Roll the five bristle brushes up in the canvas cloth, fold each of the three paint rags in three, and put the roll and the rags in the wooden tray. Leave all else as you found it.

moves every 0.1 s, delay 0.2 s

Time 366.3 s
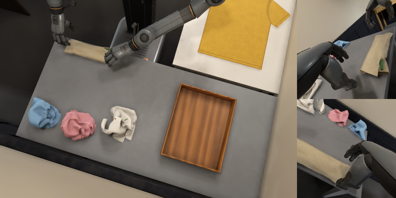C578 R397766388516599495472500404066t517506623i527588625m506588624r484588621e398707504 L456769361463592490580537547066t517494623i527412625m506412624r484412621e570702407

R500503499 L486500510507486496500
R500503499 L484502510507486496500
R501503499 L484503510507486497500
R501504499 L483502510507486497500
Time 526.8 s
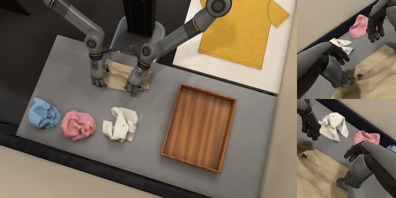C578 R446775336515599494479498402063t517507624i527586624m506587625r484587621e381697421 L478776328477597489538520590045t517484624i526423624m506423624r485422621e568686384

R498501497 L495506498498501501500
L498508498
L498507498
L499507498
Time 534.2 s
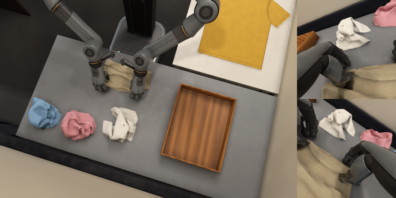C578 R447785330519598497489499401033t517521624i526571624m506570625r485570621e386699418 L479785320473596495491502600020t517472624i525434624m506435624r486441621e559692381

R499500497t500505500i500496500m500495500r501494500 L500500498t500495500i500504500m500504500r501506499
R500499498501500500500t500505500i500496500m500495500r501494499 L500499498501500500500t500495500i500504500m500504500r501506500
R500500498t500505500i500496500m500495500r501494499e500495495 L500499498t500495500i500504500m500505500
R500500497501500500500t500505500i500496500m500494500r501494500e501496495 L500500498t500495500i500504500m500505500r500504500
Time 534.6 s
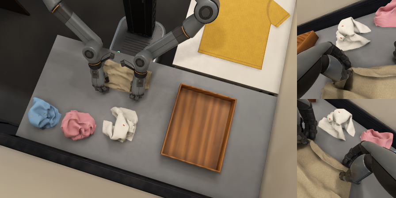C578 R447784329519598498489500401024t517525624i525566625m506565625r486563621e387698417 L479785319472596496490502600011t517467624i525438624m506440624r487447621e558692380

R500500497t500505500i500496500m500494500e501498497 L500501498t500495500i500504500m500505500
R500499498t500505500i500495500m500494500r500495500 L500500499t500495500i500504500m500505500
R500499498t500505500i500495500m500494500r501494500 Lt500494500i500504500m500505500
R500500497t500505500i500495500m500494500r501494500 Lt500493500i500505500m500505500
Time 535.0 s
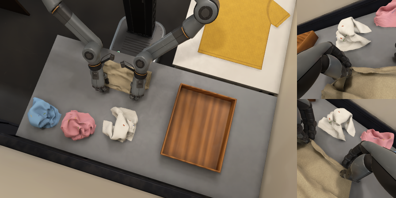C578 R447784328519598499489502401011t517532624i525561625m506557625r487556621e387697415 L479785317472596497490501600000t517461624i524443624m506446625r487453621e558692380

R500500497t500505500i500495500m500494500r500495500 Li500505500m500506499
R500500498t500505500i500495500m500495500 Lt500495499i500505500m500504499
R500499498t500506500i499495500m500496499 Lt500493498i500503499m500504498
Rt500506499i499494499 Lt501483494i499507497m500507496
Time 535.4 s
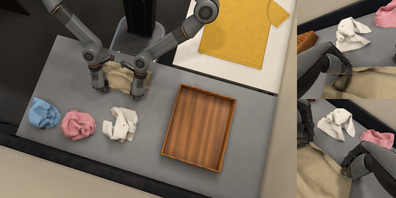C578 R447784327519598500489502401000t517538624i524555625m506550625r487549621e388697414 L479785318472596497491501600000t517460625i524448625m506448626r487453621e558692380

Rt500507500 Lt503473490i499511495m500510495
Rt500507498m500498499 Lt504466486i499514493m500512494
Rt502517493i499490496m500495497 Li499513494
Rt503527488i499484494m500492496 Lt505467486
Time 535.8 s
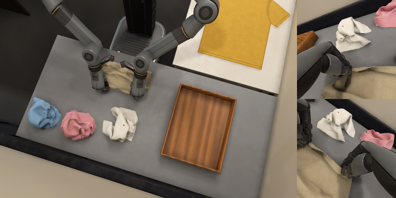C578 R447784326519598499489502401000t517540625i524552625m506548625r487548621e388697414 L479785318472596497491501600000t516459625i524452624m506448626r487453621e558692380

Rt504528487i499482493m500491495
Li499513494
hold
R499499499 L500498499501501499500
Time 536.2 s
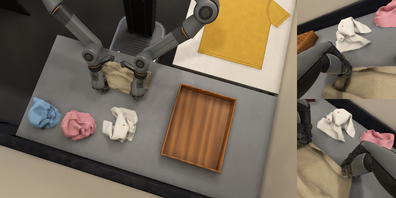C578 R447784326519598499489502401000t516543624i524550625m506548625r487548621e388697414 L479785318472596497491501600000t516459625i524452624m506448626r487453621e558692380

R499497498500501500500 L500497497501503499500
R498494496500502500500 L500495495500505498500
R497493494499503501500 L500493494499507498500
R497492494499503501500 L500492493500508498500
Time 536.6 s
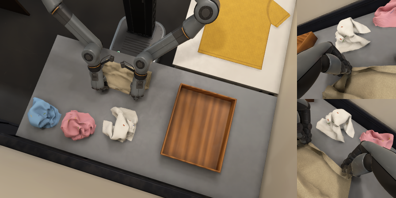C578 R446783326519598499488502401000t516543624i524550625m506548625r487548621e388697414 L479784317473596498494500600000t516459625i524452624m506448626r487453621e558691379

R498492494500503500500 L500493493500509498500
R497492494500503501500 L500492492500509497500
R497493494499503501500 L500493493500507497500
R498494495 L499494495500506498500
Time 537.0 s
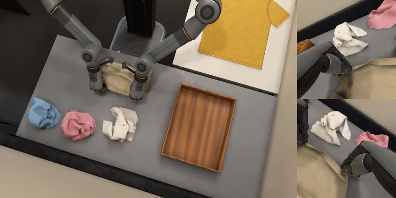C578 R445780323518598498483501401000t516543624i524550625m506548625r487548621e388696413 L479781314477597501506501600000t516459625i524452624m506448626r487453621e558687376

R498496497500501500500 L499496497500504499500
R499498499500501500500 L500498499500502500500
R500499500
hold
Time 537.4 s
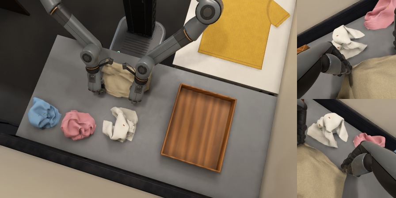C578 R444778321517598497480500402000t516543624i524550625m506548625r487548621e388695412 L479779312479598503514500599000t515459625i524452624m506448626r487453621e558684374

Rt501499500i500501500m500503500r500503500
R500500500t500498500i500502500m500504500
Rr500503500
Rt500500499
Rt500503499i500498500
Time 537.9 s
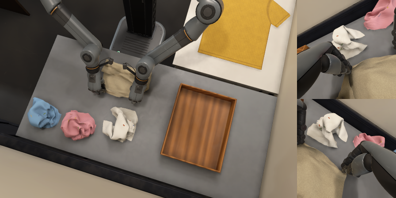C578 R444778321517598496480500402000t516542624i524552625m506550625r487550621e388695412 L479779312479598503515500599000t515459625i524452624m506448626r487453621e558683374

Rt500504498i500497499m500499499
hold
Rt501504499
Rm500499500 L500500499
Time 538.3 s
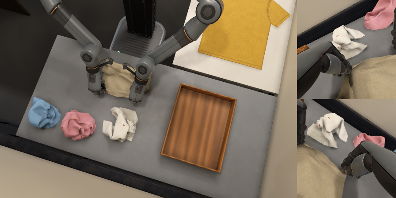C578 R444778321517598496480500402000t516541623i524553626m506552625r487551621e388695412 L479779312479598503514500599000t515459625i524452624m506448626r487453621e558683374

R499500498501500500500 L499500497501501499500
R498500495501501500500 L499500495501503499500
R498500492502502500500 L498500492502504499500
R497500490503502499500 L498501490502505498500e490490489
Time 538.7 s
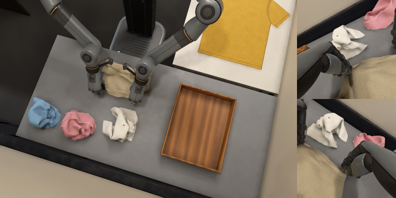C578 R444778321517598497480501402000t516542623i524552625m506552625r487551621e388695412 L479779311480598503515500599000t515459625i524452624m506448626r487453621e558683373

R497500489503502499500 L498500488502506498500
R497500490502502500500 L498500489503506498500
R497499492502502500500 L498498491502505498500
R499497496 L500496494501503498500
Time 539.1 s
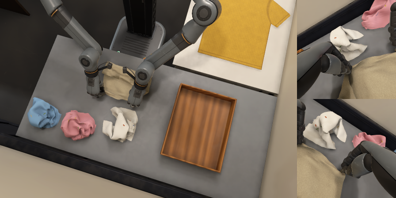C578 R443778317518598500477504403000t516542623i524553625m506551625r487551621e391694409 L478780307482598508523496597000t515459625i524452624m506448626r487453621e554680369

R500493500500501500500t500503499i500498499 L501493500500502499500
R500490503e492495500 L501490503
R501489505499500500500e490494501 L502489505499500500500
R502489506499500500500m500498499 L501489506499500501500
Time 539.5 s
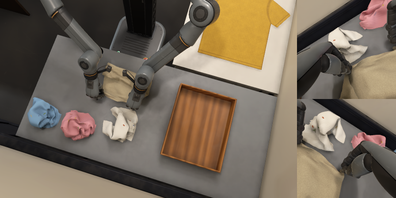C578 R442777315518598502475506403000t516542623i524553625m506551625r487551621e392693408 L478778305485598511528494596000t515459625i524452624m506448626r487453621e552676366

R502489506499500501500i500497499 L502489506
R502489506499500501500 L501489506499500500500
R502490506499500500500 L502489506498500500500
R502491507498500500500 L502491507
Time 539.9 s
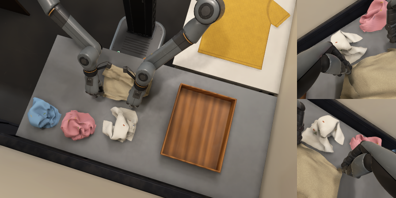C578 R443772317518598500475505403000t516542623i524553625m506551625r487551621e388691409 L479773307484598509528495596000t515459625i524452624m506448626r487453621e556673367

R502492508 L503492508498500501500
R503493510498500501500 L502492510498500501500
R503493510497500501500 L503493510498500501500
R503493510497500501500 L502493509497500501500
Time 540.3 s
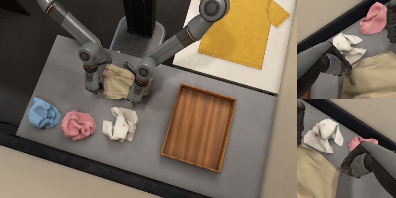C578 R444767320518598498475502403000t516542623i524553625m506551625r487551621e385690411 L480769310484598507528498596000t515459625i524452624m506448626r487453621e560672369

R503492510498500500500 L503493509497500501500
R503492510498500500500t501504499e492498504 L503492509498500501500
R504493510497500501500 L503493509498500501500
R503493510497500501500 L502493510497500501500
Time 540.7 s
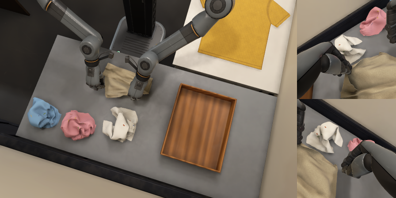C578 R445764324516598494475498403000t516542623i524553625m506551625r487551621e382691414 L481766314483598502528503596000t515459625i524452624m506448626r487453621e564672372

R503494510498500501500 L503494510497500501500
R503494510497500501500t500503499 L502493510497501501500
R503495510497500501500 L503495510497500501500
R503496510497500501500 L503496510497500501500e507497505
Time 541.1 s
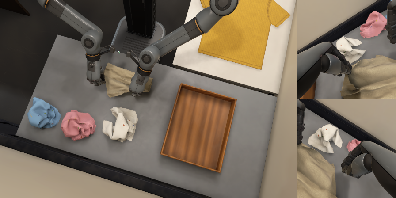C578 R446761328515598490475494403000t516542623i524553625m506551625r487551621e379691416 L482763318481598498528507596000t515459625i524452624m506448626r487453621e569671375

R504497511496499501500 L503497511497500501500e507498506
R504497511496499501500 L503496510496500501500
R503496511496500501500 L503496511496500501500
R503496511496500501500 L503496511496500501500
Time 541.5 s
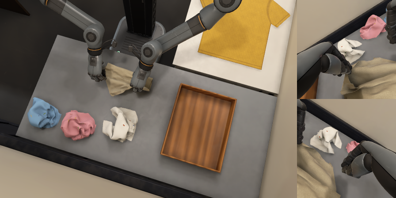C578 R448759333514598484475488404000t516542623i524553625m506551625r487551621e377692419 L483761322480598494528512595000t515459625i524452624m506448626r487453621e572671378

R504496510496500501500 L503497511496500501500
R503497510497500501500 L503497510497500501500
R502498508498500500500e497500502 L502498507498500501500
R501499504498500500500 L501499505498500501500
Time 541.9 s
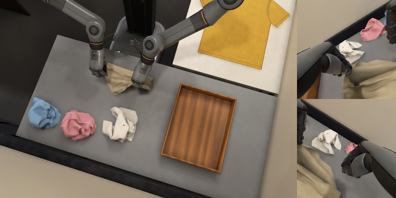C578 R449757337513597479476482405000t516542623i524553625m506551625r487551621e376694422 L484759326479597488528517595000t515459625i524452624m506448626r487453621e575672382

R501499501
hold
R500500500
hold
